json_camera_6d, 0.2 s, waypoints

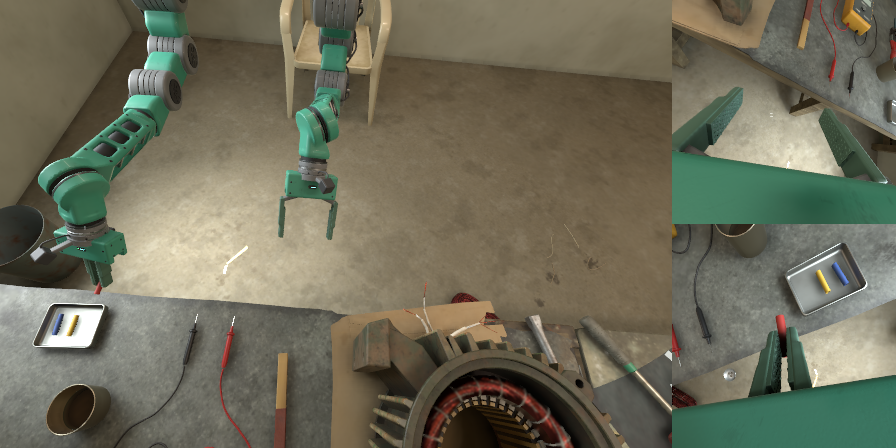R -517 136 667, -17 86 48, -97 -22 5, 9. L -71 20 709, -13 95 28, -97 -6 -25, 104. Base. Camera 788, 6 -47 -88
{"right": {"position": [-0.517, 0.136, 0.667], "rotation": [-0.151, 0.460, -0.875, -0.975, -0.217, 0.054], "gripper": 0.009}, "left": {"position": [-0.071, 0.020, 0.709], "rotation": [0.224, 0.299, -0.927, -0.966, -0.058, -0.252], "gripper": 0.104}, "base": [0.000, 0.000, 0.000]}

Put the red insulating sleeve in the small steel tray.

{"right": {"position": [-0.515, 0.136, 0.667], "rotation": [-0.151, 0.460, -0.875, -0.975, -0.217, 0.054], "gripper": 0.007}, "left": {"position": [-0.070, 0.020, 0.708], "rotation": [0.222, 0.299, -0.928, -0.965, -0.065, -0.252], "gripper": 0.104}, "base": [0.000, -0.029, 0.000]}
